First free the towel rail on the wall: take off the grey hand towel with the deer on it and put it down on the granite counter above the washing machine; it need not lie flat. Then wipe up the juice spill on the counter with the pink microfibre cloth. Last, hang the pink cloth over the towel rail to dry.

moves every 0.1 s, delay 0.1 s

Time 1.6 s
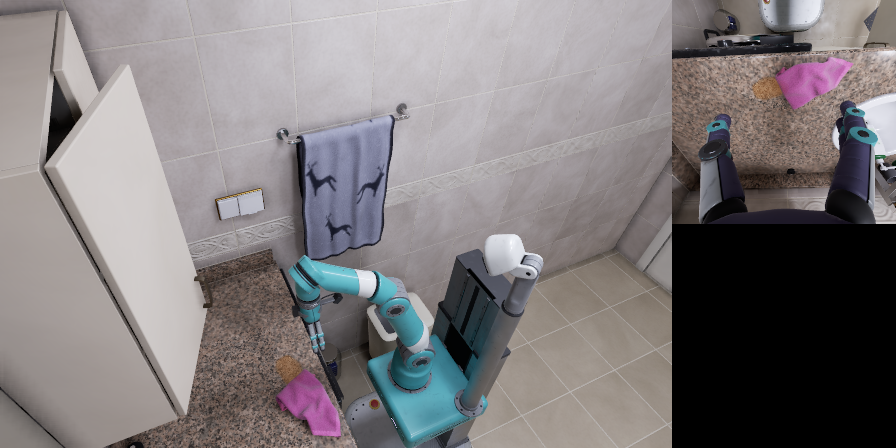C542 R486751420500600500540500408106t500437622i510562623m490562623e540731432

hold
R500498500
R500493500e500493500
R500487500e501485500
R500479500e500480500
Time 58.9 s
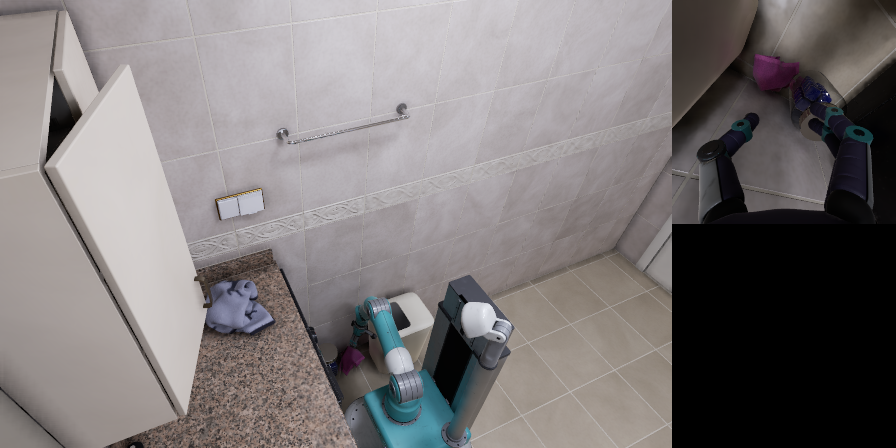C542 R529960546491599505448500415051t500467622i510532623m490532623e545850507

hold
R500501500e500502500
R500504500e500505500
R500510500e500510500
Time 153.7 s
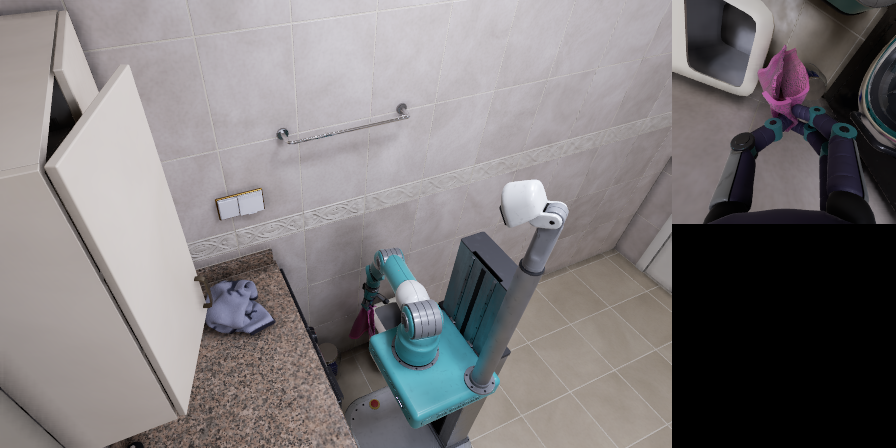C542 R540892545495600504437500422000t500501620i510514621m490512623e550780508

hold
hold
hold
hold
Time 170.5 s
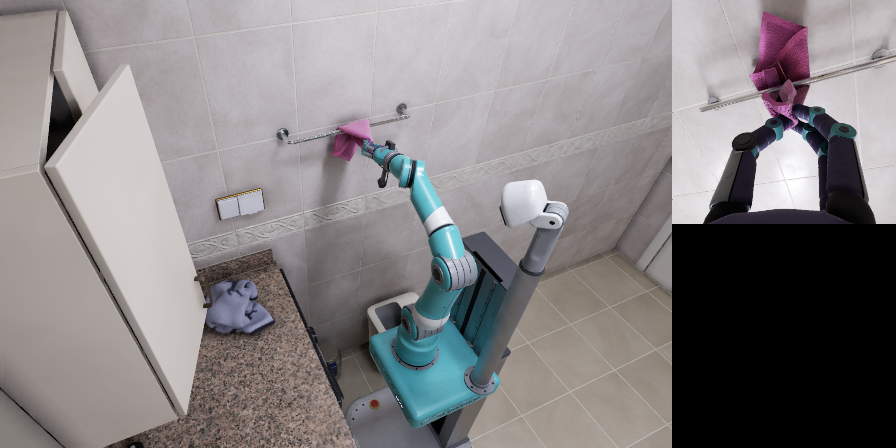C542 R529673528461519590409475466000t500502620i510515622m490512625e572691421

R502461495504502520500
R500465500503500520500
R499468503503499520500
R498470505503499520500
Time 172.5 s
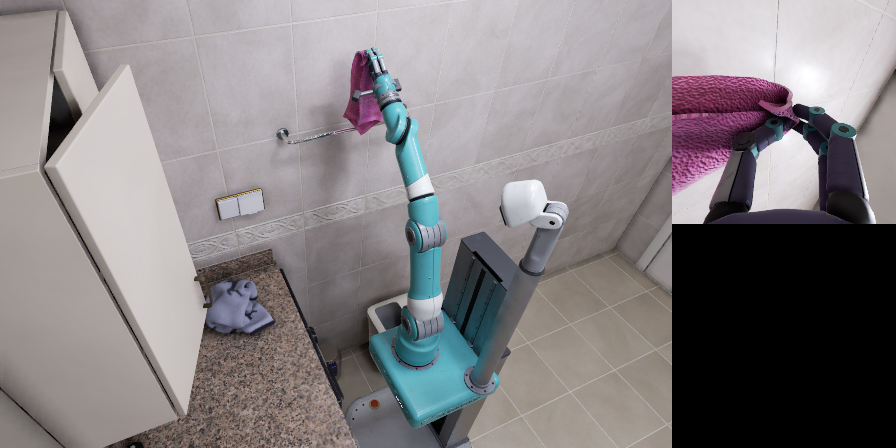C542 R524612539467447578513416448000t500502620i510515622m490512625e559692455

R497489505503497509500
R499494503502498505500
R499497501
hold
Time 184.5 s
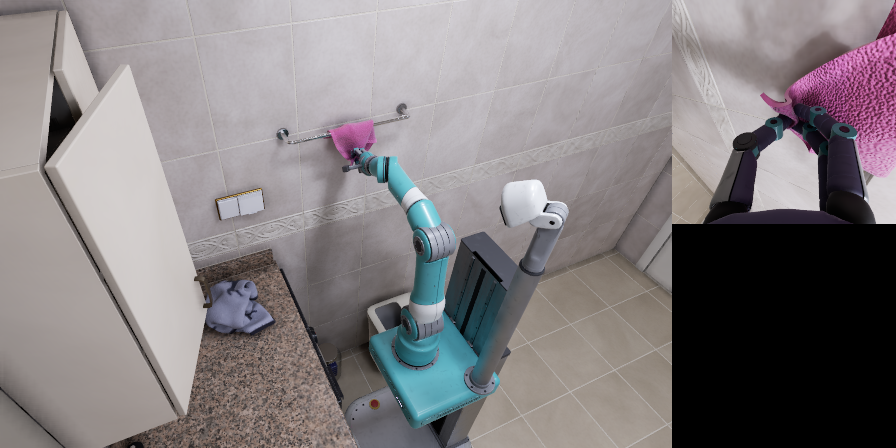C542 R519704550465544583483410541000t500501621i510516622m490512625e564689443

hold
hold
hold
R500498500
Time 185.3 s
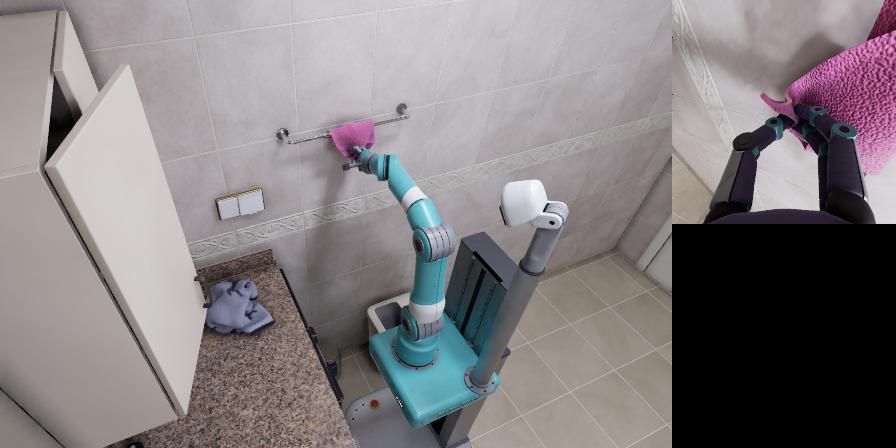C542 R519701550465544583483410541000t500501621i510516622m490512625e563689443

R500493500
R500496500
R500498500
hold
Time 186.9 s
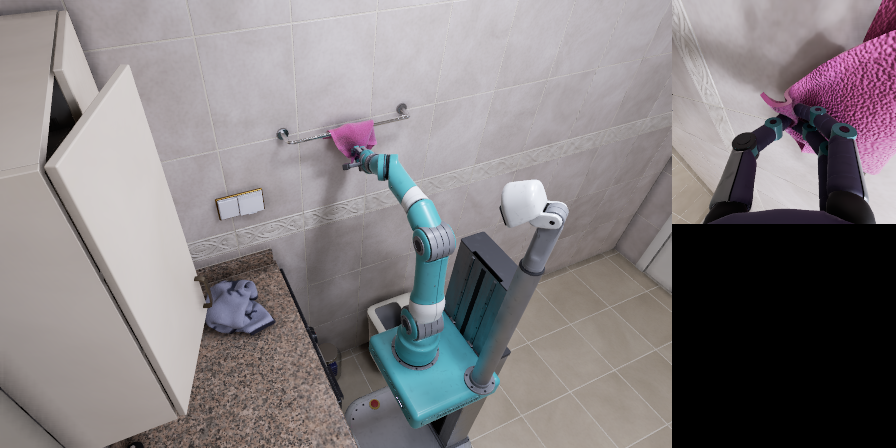C542 R519702550465544583483410541000t500500621i510516622m490512625e563689443

Rt500478501i500505501m500510498
Rt500484500m500509499
Rt500493500m500505500
Rt500499500
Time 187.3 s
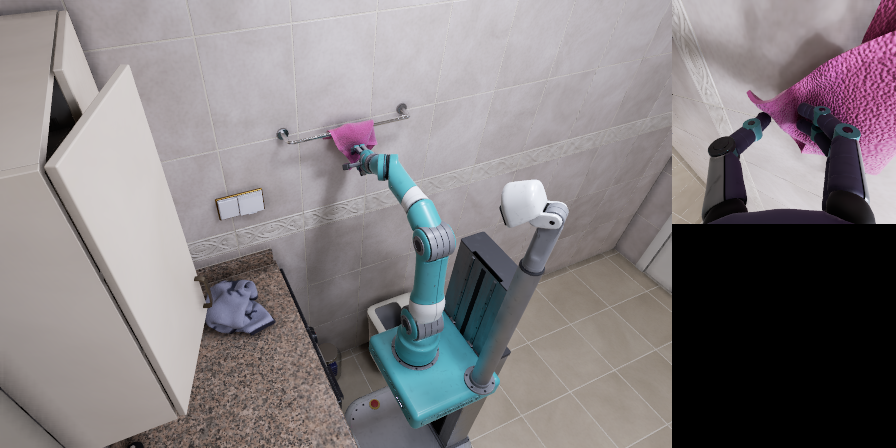C542 R519702550465544583483410541029t500477622i510521623m490521623e563689443

hold
hold
hold
hold
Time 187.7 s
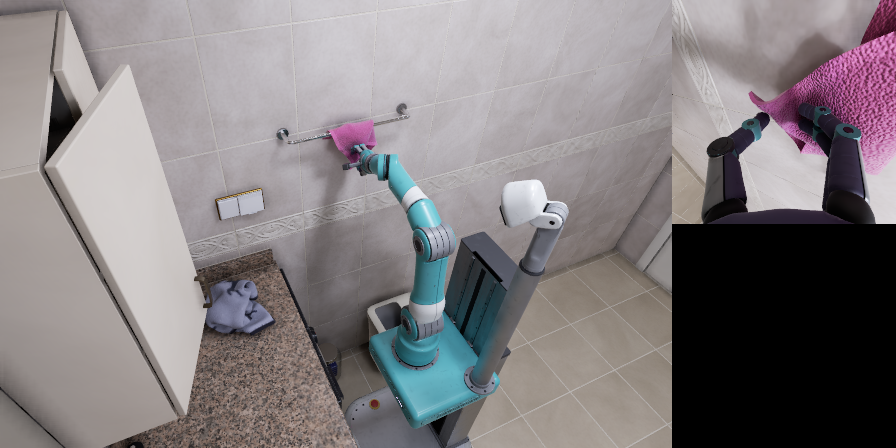C542 R519702550465544583483410541029t500478622i510521623m490521623e563689443

hold
hold
hold
R502499494
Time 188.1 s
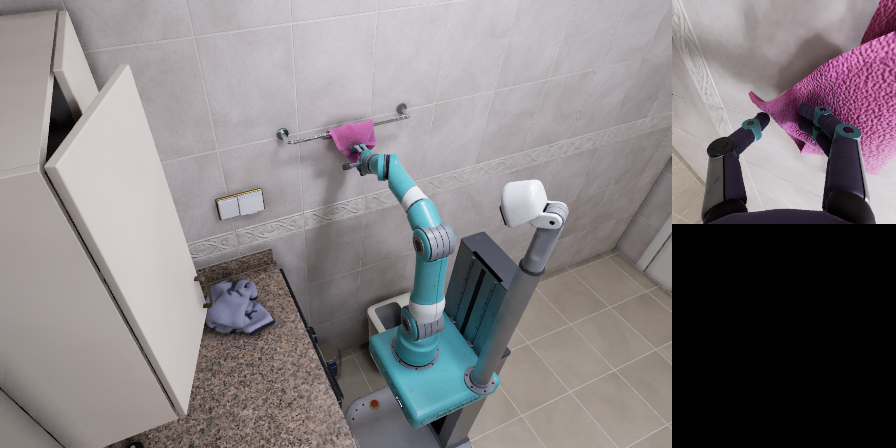C542 R519702550465544583483410541029t500478622i510521623m490521623e563689443

R505497488
R507496483
R508497483t500496500i500504500m500504500
R508500482499500499500t500487500i500513500m500513500
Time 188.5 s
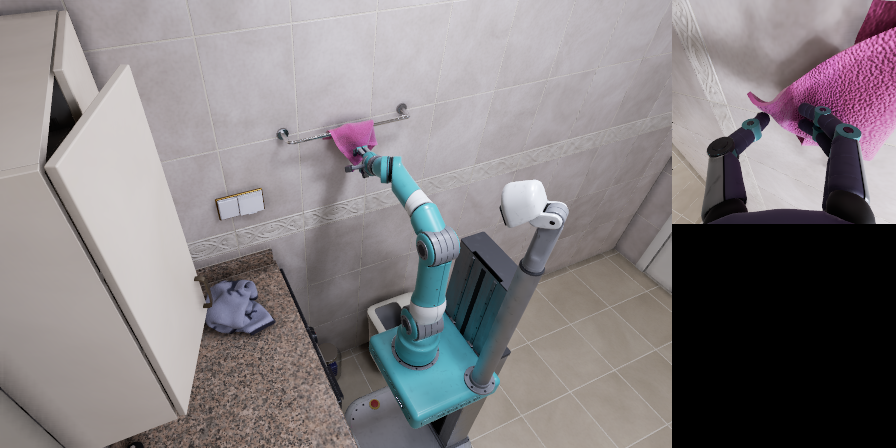C542 R522701544465544583483410541030t500478622i510522623m490522623e566689437

R509501479498500499500t500479500i500521500m500520500
R512504471497501499500t500479500i500521500m500520500
R515507466497501499500t500486500
R515509463496500498500
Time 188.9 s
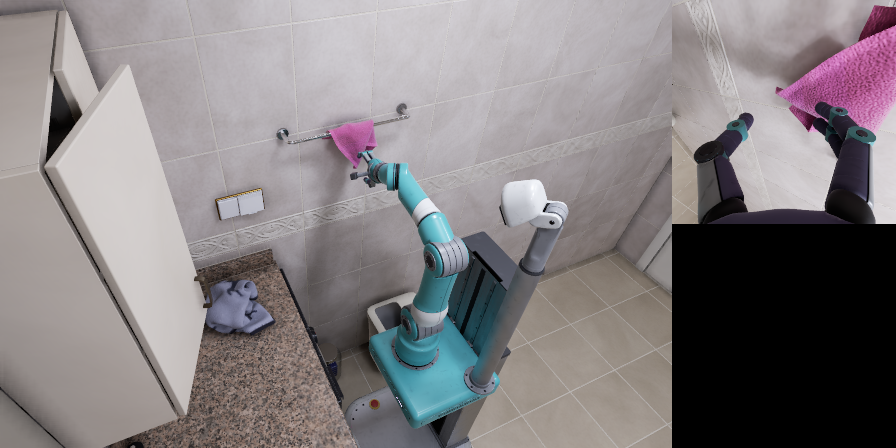C542 R527702533467547582483412543071t500456623i510542623m490542623e570690427

R515509465496500498500
R512508473m500502500
R508506481498500499500
R504503490
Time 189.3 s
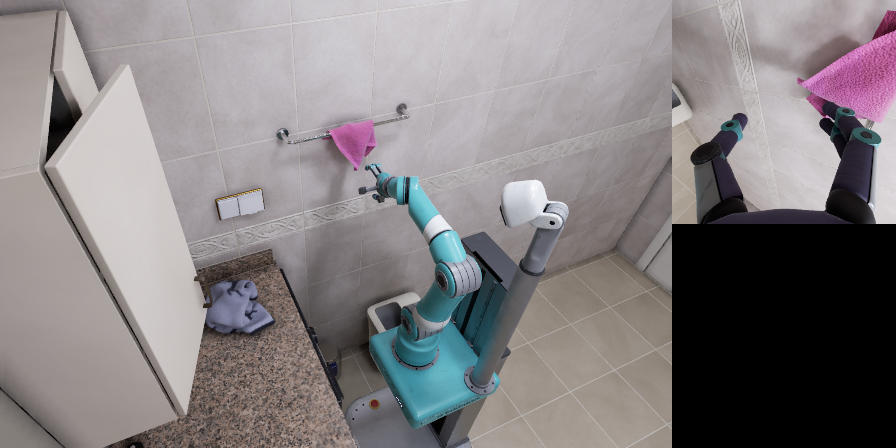C542 R532705521467550580481413546076t500454623i510545623m490545623e574693416

hold
hold
hold
hold
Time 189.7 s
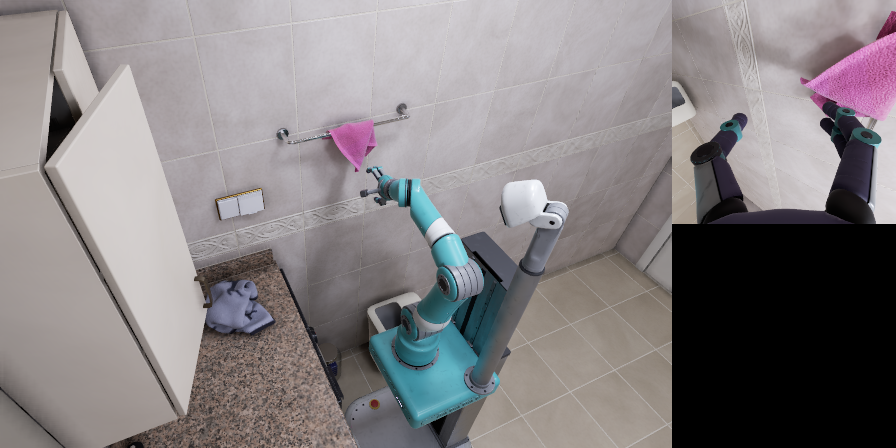C542 R532706520467551580481414547076t500454623i510545623m490545623e575693416

hold
hold
hold
hold
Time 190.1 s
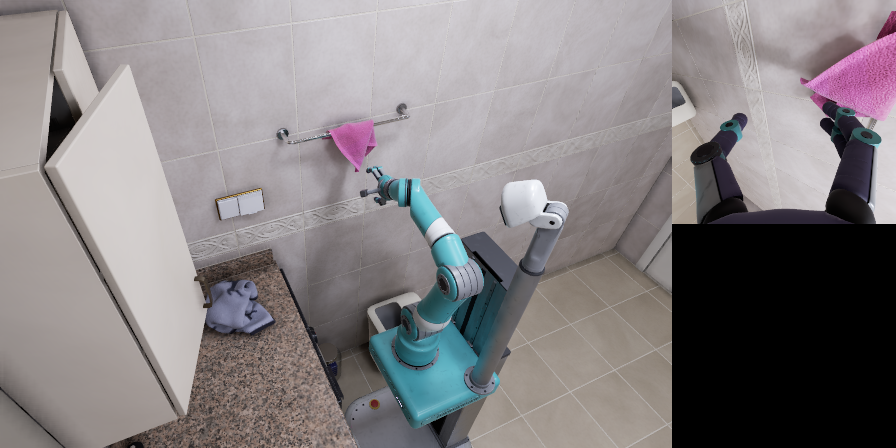C542 R532706520467551580481414547076t500454623i510545623m490545623e575693416

hold
hold
hold
hold
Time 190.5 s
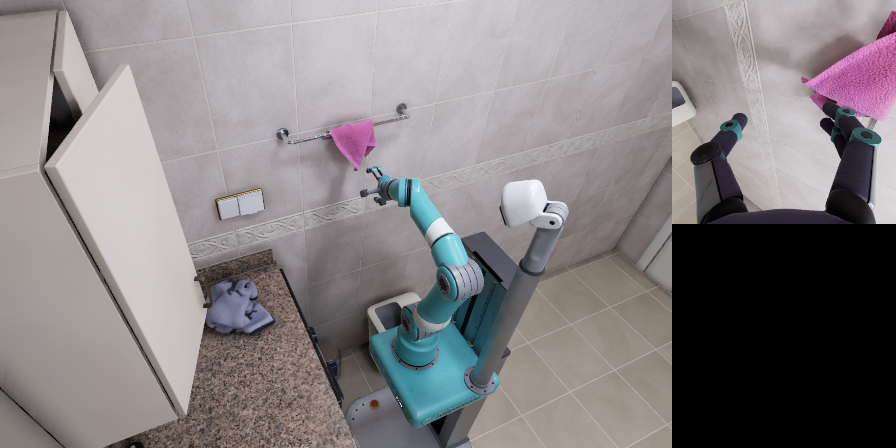C542 R532706520467551580481414547076t500454623i510545623m490545623e575693416

hold
hold
hold
hold
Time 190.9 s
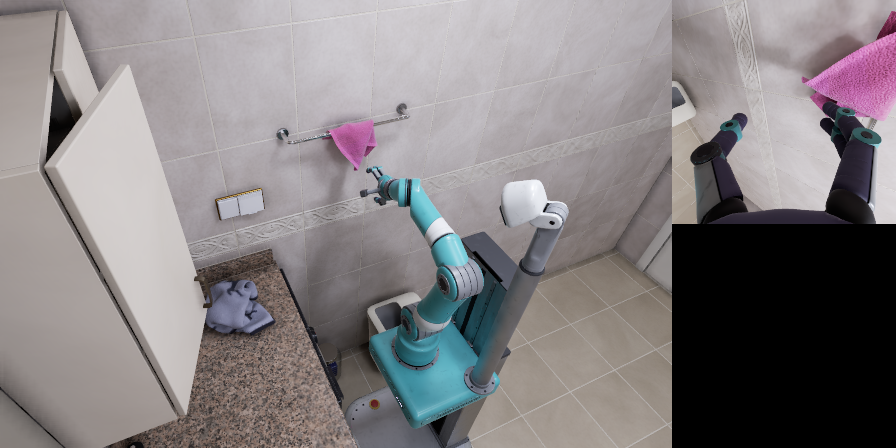C542 R532706520467551580481414547076t500454623i510545623m490545623e575693416

hold
hold
hold
hold
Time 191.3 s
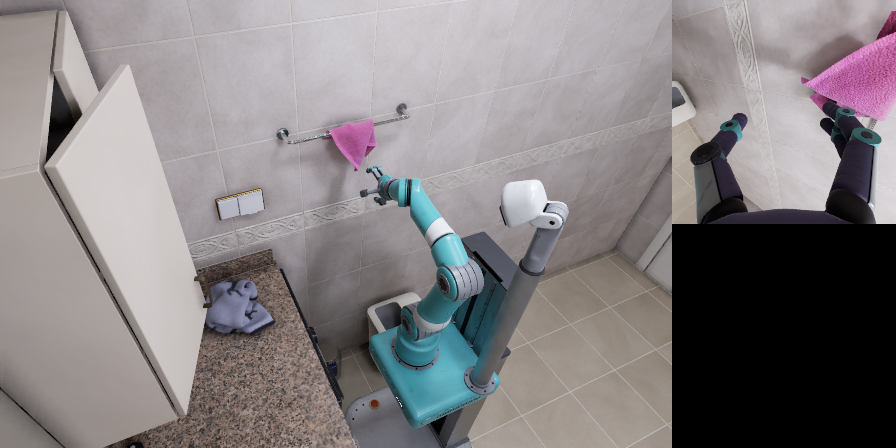C542 R532706520467551580481414547076t500454623i510545623m490545623e575693416

hold
hold
hold
hold
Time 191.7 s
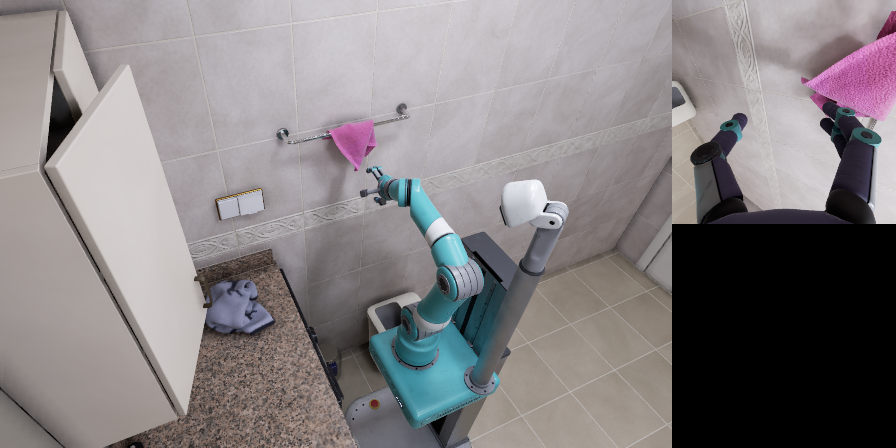C542 R532706520467551580481414547076t500454623i510545623m490545623e575693416

hold
hold
hold
hold
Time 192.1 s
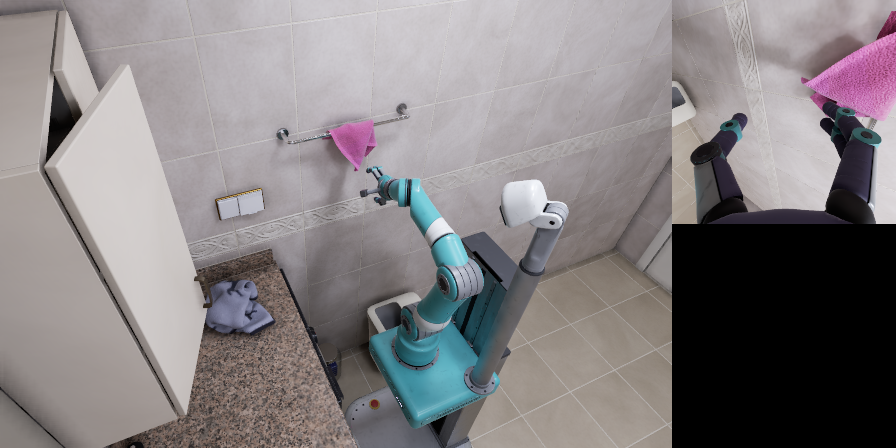C542 R532706520467551580481414547076t500454623i510545623m490545623e575693416

done
